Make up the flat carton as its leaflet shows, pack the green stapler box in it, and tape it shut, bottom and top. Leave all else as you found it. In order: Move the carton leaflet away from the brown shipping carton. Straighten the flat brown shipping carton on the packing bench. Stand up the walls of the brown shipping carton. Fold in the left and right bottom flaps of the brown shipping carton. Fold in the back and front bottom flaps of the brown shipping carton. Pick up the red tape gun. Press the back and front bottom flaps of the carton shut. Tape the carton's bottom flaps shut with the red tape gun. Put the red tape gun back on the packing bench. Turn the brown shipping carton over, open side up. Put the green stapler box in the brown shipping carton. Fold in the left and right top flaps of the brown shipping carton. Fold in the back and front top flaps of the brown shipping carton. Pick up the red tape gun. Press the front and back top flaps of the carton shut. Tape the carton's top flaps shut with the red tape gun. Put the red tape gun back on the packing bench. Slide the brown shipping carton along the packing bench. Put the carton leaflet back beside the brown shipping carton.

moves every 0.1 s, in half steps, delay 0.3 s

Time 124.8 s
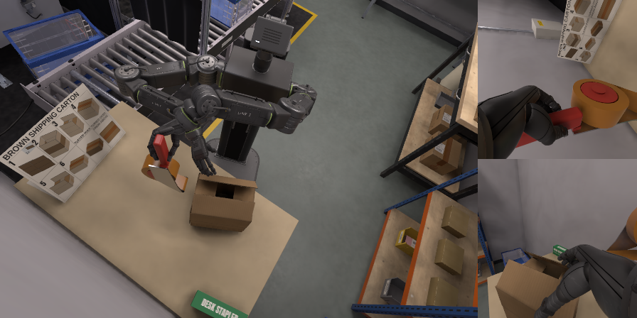C561 R521723355561578489499487401081t512489603i518590604m503589605r490590602l477587586e435707422 L476673334492569428598492482015t510478604i518450605m502449605r490449603l476449592e570664376

R610524428498496499500
R591532441498508499500
R561546463497522497500
R534556479497532495500 L501498506
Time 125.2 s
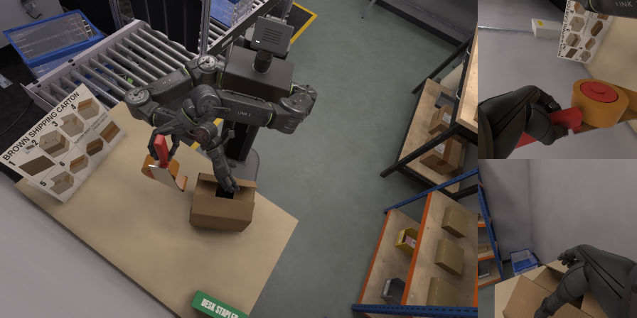C561 R542725342562578494507487401081t512489603i518590604m503589605r490590602l477587586e450709402 L476673334492569428598492482015t511478604i518450605m502449605r490449602l476450592e570664376

R517562492496538493500 L502508510
R508564498495538489500 L505520513
R506562501495530487500 L509542520e522506478
R507558502494522485500 L510562526500500500500e529510475
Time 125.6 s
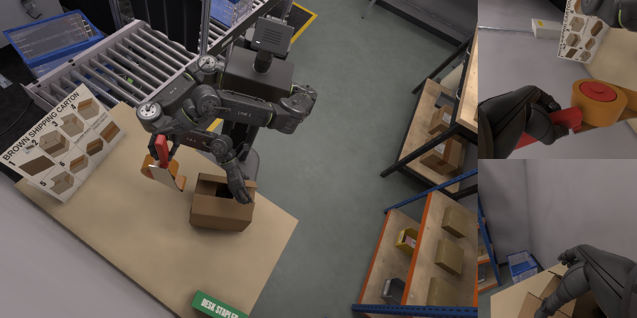C561 R551732335562577487496486401081t512489603i518590604m503589605r490590602l477587586e458717396 L476673334492569428598492482015t511478604i518450605m502449605r490450602l476450592e570665376

R511554502494512483500 L511580530e530514472
R510552500491506481500 L510590533500500498500e525518476
R510548498491502481500t499502501 L503596530501500496500e511530477
R510544498492500483500 L497598523500500492500e496538482
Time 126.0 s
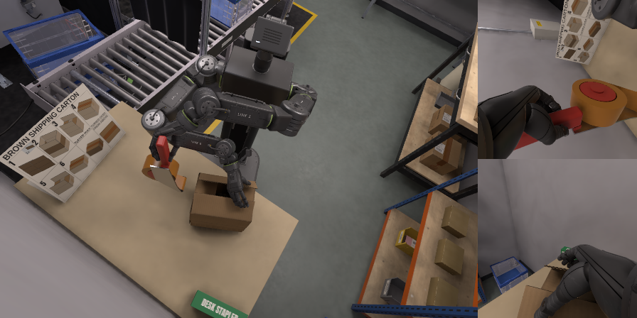C561 R552742335565572475479485403081t513488603i518590604m503589605r490590602l477588586e460727398 L477680337492569428598492482015t511478604i518450605m502450605r490450602l476451592e574666373

R508536500493498487500t497503501l498500500 L490600517500500490500
R506530501494498491500r499499500 L484600512499502486500
R506522499497498495500t494502500l496500501 L481596507499502486500
Rt492502500r498498500 L482588504499500486500e461556499
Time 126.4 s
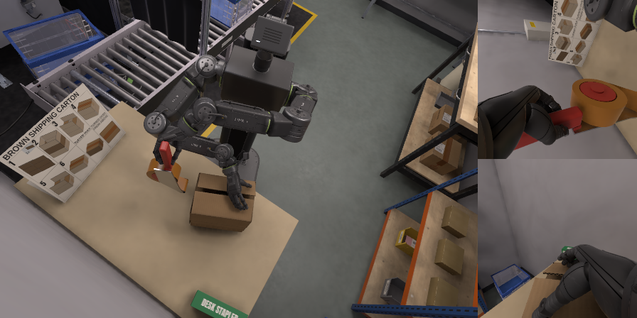C561 R553747335571564471476483404081t516488603i518590604m503589605r490591602l478588585e460735402 L477696342494569427598489482015t512478604i518450605m502450605r490450602l476451592e575671370

Rt490502500 L486572503499500488500e465552500
Rt489501500l495499501 L490552502500500492500
Rt488501500l496498502 L497530503
Rt487501499r498498501l496498502 L500512502500500498500
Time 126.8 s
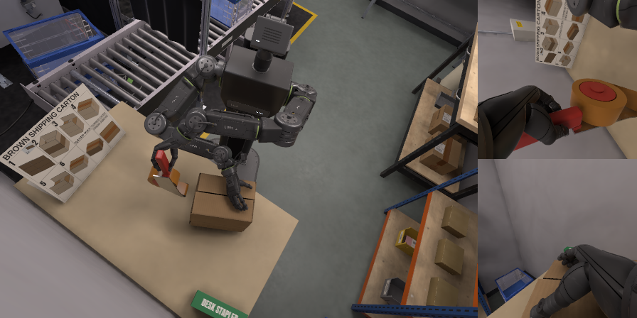C561 R553749335574561470477481405081t519490603i518590604m503589605r490591602l478589585e460737403 L473711342499568427597481482015t512478604i518449605m502450605r490450602l477451592e570679369

Rt487501499l496498501 Lt505457476l502503499
Rt486501499r498497501
hold
Rt487501499r499497501
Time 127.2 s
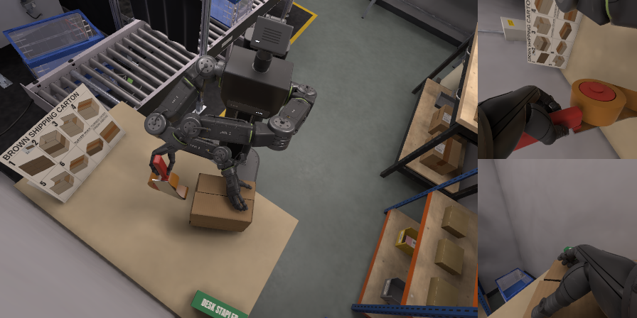C561 R553749335574561470476481405081t516490603i518590604m503589605r490591602l477589585e460737403 L472717343501568427596478482015t512478604i518449605m502450605r490450602l477451592e568681369

Rt487501499
Rt486501499
hold
Rt486501498
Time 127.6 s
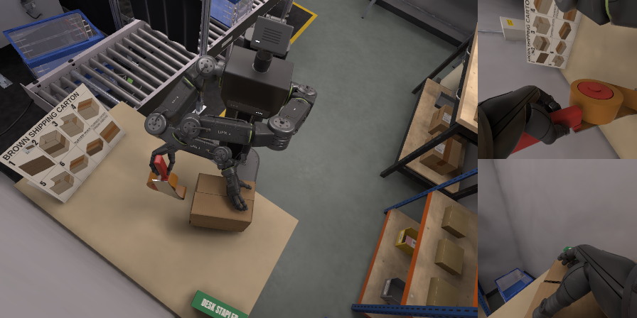C561 R553749334574561470476481405081t515490603i518590604m503589605r489590602l476587586e460737403 L472717343502568427596478482015t513477604i518449605m502450605r490451602l478452591e568681370

Rt486501498r500498501 L506498501
Rt486501498l497500500 L513500501500500498500
Rt485501498r500497501 L527502500501500496500
L540504497501502494500
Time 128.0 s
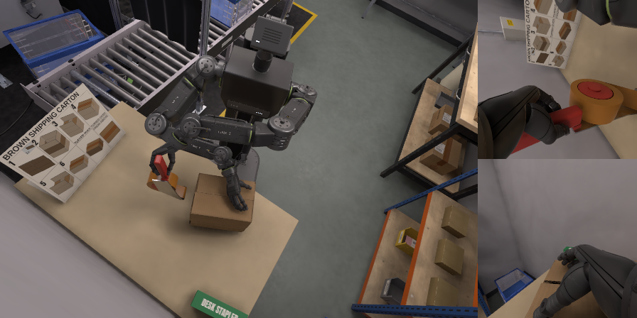C561 R554749334573561469476481405081t514490603i518590604m503589605r489590602l476587586e460737403 L472717343502568427596478482015t514477604i518449605m502450605r490451602l478452591e568681370

Rl497500500 L552502496500504492500
L560496494502506489500
Rt485501498 L565490495503510487500t502458476r500506497l500502499
L565486495503512487500
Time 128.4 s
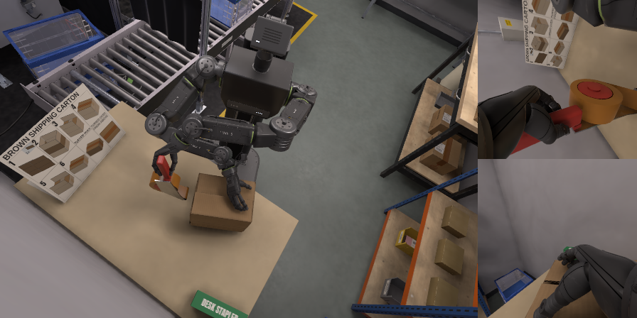C561 R554749334574560469476481405081t513490603i518590604m503589605r489590602l476588586e460737403 L476718342503568427595476481015t514477604i518449605m502450605r490451602l478452591e572681367

Rr500498501 L562484493504514489500i499524489l499500500e555488481
L560486492504514493500e553492481
L554486493505514495500t498459476i500526488m502510496r500502499e552494484
Rl498499500 L544488496503510495500
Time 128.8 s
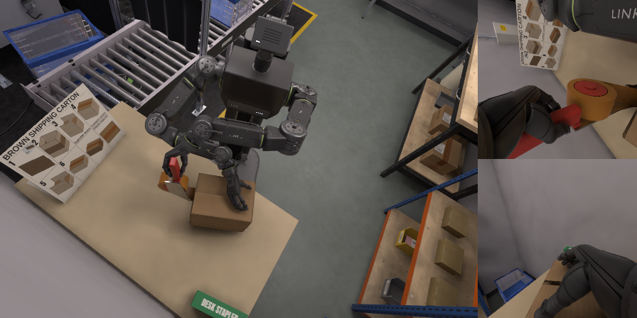C561 R554749334574560469476481405081t513490603i518590604m503589605r489590602l476588586e460737403 L485717342503568427592470476015t516476604i518447605m502450604r490453601l478454590e580679364

Rl498499500 L534490496501508496500t495461477i502528487m502511496
Rl498499500 L522492499t493462477m501510496
Rr499498500l497500499 L514494499
Rl497500499 Lt490462477i501529486m501509496r501501500
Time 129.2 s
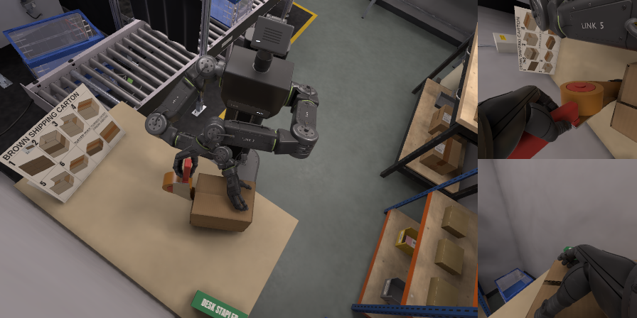C561 R554749334574560470476482405081t512490603i518590604m503589605r490590603l477588586e460737403 L493715340499570428590469468013t520474604i515445606m503450605r490455600l477453591e588679362

Rl497500499 L506496501
Rl497501499
Rr498499500
Rl496501499
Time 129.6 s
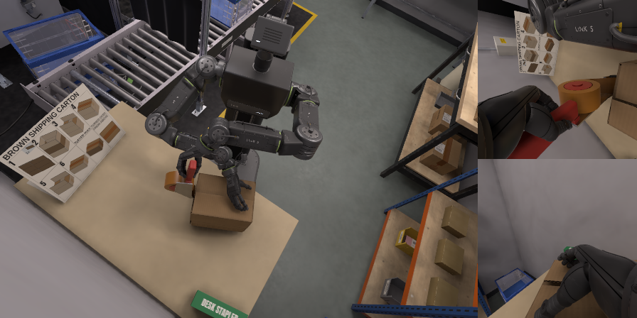C561 R554749334574560470476482405081t512489603i518590604m503589605r490589602l477587586e460737403 L495715340498570428589469467013t521474604i516445606m504450605r490456600l477453591e589679361

Rl496501498 L506498501501500496500
Rr498499501l496501498
Rl496502498 L508498498500502492500
Rl497502498 L509498496500504490500
Rt487500497l497502498 L511498495500506490500
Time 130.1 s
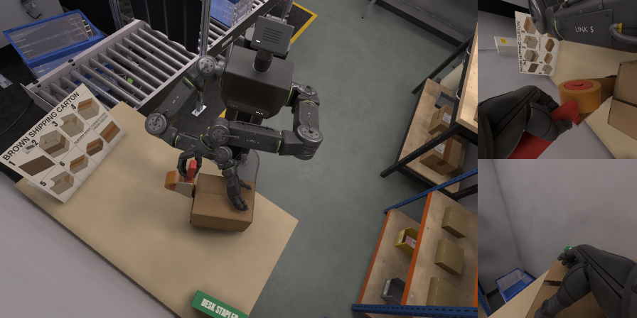C561 R554749334574560470476482405081t512490603i518590604m503589605r490590602l477588586e460737403 L495714340498570429589469467014t521474604i516445606m504450605r491456600l477453591e590679361

Rl497502498 L511498495500506490500
Rl497502498 L509498496500504490500
Rl497502498 L508498498
Rl497502497
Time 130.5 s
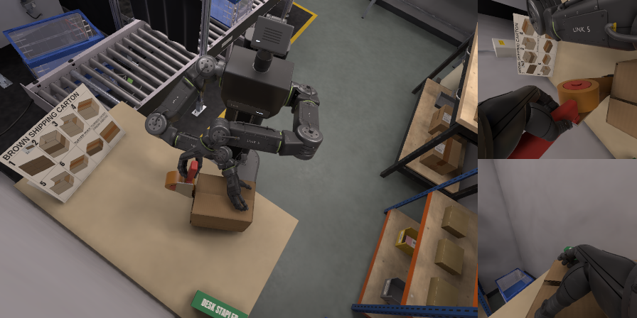C561 R554749335574560470476482405081t512490603i518590604m503589605r490590602l477588585e460737403 L496714340498570429587467464014t522474604i516444606m504450605r491456600l477453591e590679361

Rl497502497
Rt487500498l497502497
Rl497502497
Rt486500498l497502497
Rl497502497 L506498499499502494500
Rl497502498
Rt486501498l497502498 L507498494498504492500
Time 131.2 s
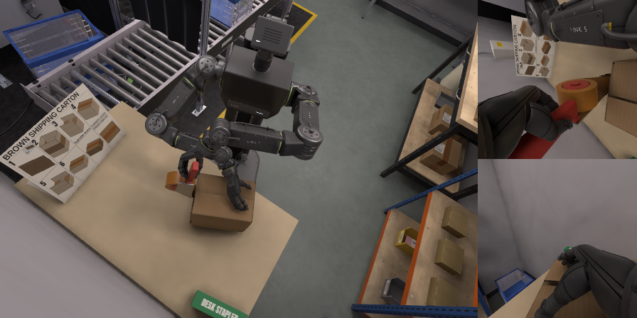C561 R554749334574560470476482405081t512490603i518590604m503589605r490590602l476589585e460737403 L496714339498570429587466464014t522474604i516444606m504450605r491456600l477453591e590679361

Rl497502498 L507498494500504492500
Rr498498500l497502498 L506498492500506492500i500529487m500509496
Rt487501498l497502498 L507498494500506492500
Rl497501498 L507498494
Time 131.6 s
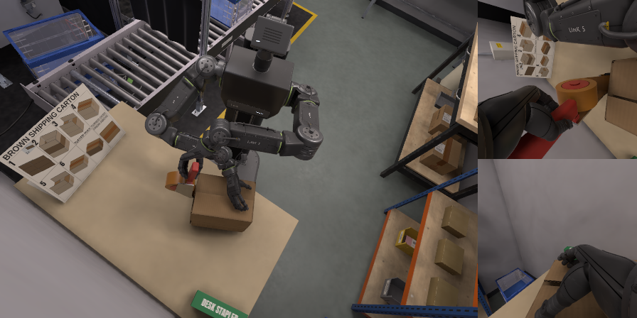C561 R554749335574560470476482405081t512490603i518590604m503589605r490590602l476589585e460737403 L496714339497570428586465462013t523473604i516444606m504450605r491456600l477453591e590679361

R500512500l497501498
Rl497501498
Rl498502498
Rt487501498l498502498
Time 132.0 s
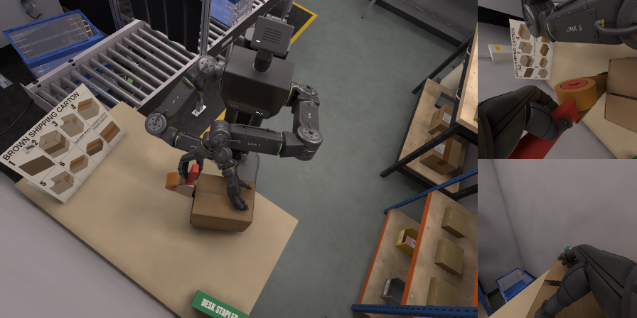C561 R554749334574560470476482405081t512490603i518590604m503589605r490590602l476589585e460737403 L496714338496570429584464460013t523473604i516443606m504450605r491456600l477453591e590679361

Rr497498501l498502498
Rt488501498l498501498
Rl497501498
Rl498501498
Rt487501498l498502498
Rt486502498l498502498
Rr497497501l498502498
Rt487502499l498501498
Rt488501499l498501498
Rt490501499l498501498
Rt491501499l497502498
Rl497502497 L506498499499502494500
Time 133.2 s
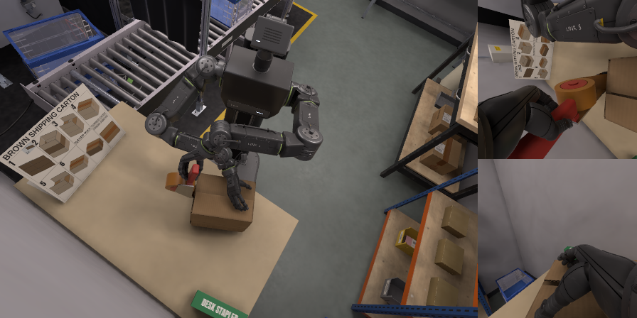C561 R554749335574560470476482405081t512490603i518590604m503589605r490590602l477589585e460737403 L496714338496570429584464460013t523473604i516443606m504450605r491456600l477453591e590679361

Rl497502497 L507498496498504492500
Rl498502498 L509498494498504490500
Rl498502498 L511498493499506488500
Rr497497502l498501498 L511498493499506488500
Rl498502498 L511498493499506488500
Rl498502498 Lt488464477m500510495
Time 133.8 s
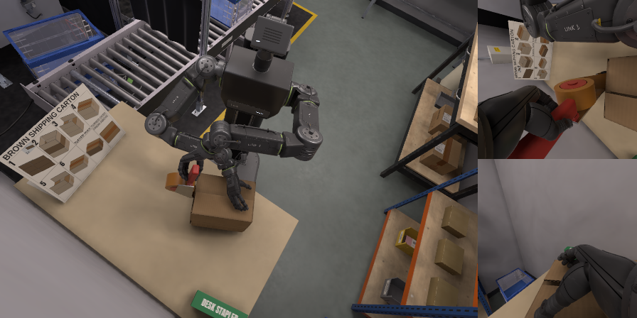C561 R554749335574560470477481405081t513490603i518590604m503589605r490590602l476590585e460737403 L496714337496570428583462459013t523472604i515443606m504450605r491456600l477453591e590680361

Rr496497501l498502497
Rt491501499l498502497
Rr496497500l498502498
Rl498502498
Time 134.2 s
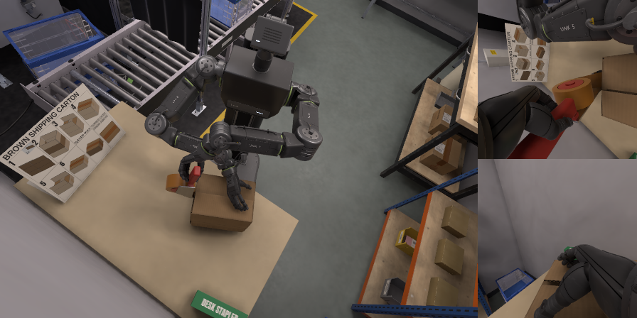C561 R554749335574560470476481405081t513490603i518590604m503589605r490590603l477589585e460737403 L497714336496570429580460456012t525471603i515443606m504451605r491456600l477453591e590680361

Rt492501499l498502498
Rt492502499l498502498
Rt493502499l498501498
Rl498501498
Rt493503500l498501498
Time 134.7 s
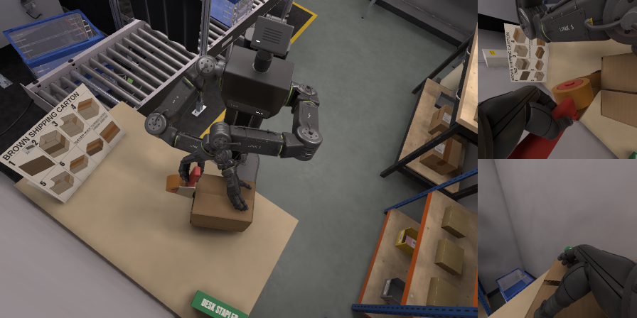C561 R554749335574560470477481405081t513490603i518590604m503589605r490590602l476590585e460737403 L497714336496570429580459456011t525471603i515442606m504451605r491456600l477453591e590680361

Rt494503500l498502498
Rt496503500r496496501l498502498
Rt497503500l498502498
Rt498504500l498502498
Rt498504500l498502498
